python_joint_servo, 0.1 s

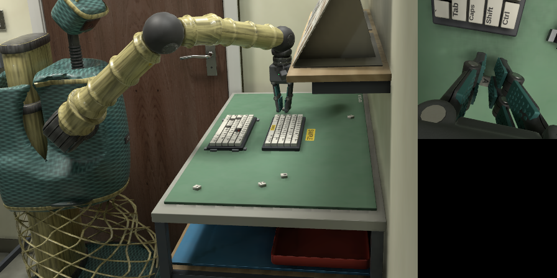R joints 132 19 54 88 -49 -76 154, 777 -21 43, 0 0 -100, -97 23 0, 16. Torso joints 360. Base. Camera 805 -1936 600, -14 93 -33, 99 13 -7
arm.servo_j([2.305, 0.340, 0.938, 1.540, -0.854, -1.330, 2.684])
arm.gripper.move(0.016)
torso.move(0.360)
base.move(0.000, 0.000, 0.000)

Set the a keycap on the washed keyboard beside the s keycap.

arm.servo_j([2.297, 0.375, 0.998, 1.541, -0.885, -1.388, 2.459])
arm.gripper.move(0.010)
